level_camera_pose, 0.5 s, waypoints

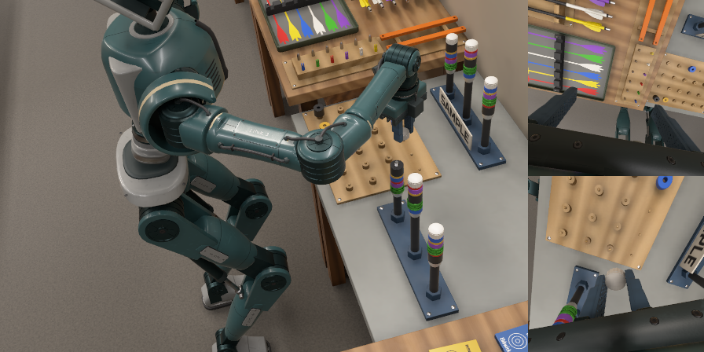R 150 1109 1156, 1 100 1, 72 -1 70, 28. L 27 873 1671, 0 100 0, 21 0 -98, 110. Base. Camera 2049, -11 72 69, 99 16 0
R537777539501600501572499570028 L507718668500600500521500402110 B500500500

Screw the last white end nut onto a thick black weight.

R534761513500600501494499600015
